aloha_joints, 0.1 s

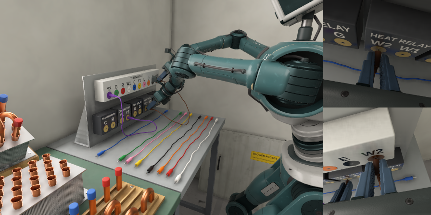R joints 118 38 -121 95 -110 52 -112, 631 -196 1065, 70 0 -72, 0 -100 0, 11. L joints 96 -8 -118 63 -119 58 -91, 628 -80 935, 69 0 -72, -1 -100 -1, 10. Torso joints 393. Base. Camera 118 815 1253, 42 -86 -30, -89 -45 2
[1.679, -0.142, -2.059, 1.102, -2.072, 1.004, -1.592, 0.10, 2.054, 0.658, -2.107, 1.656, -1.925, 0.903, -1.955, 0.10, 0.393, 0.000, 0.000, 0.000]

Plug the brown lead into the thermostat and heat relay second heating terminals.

[1.655, -0.161, -2.060, 1.019, -2.068, 0.969, -1.642, 0.00, 2.030, 0.633, -2.102, 1.594, -1.917, 0.879, -1.984, 0.00, 0.393, 0.000, 0.000, 0.000]
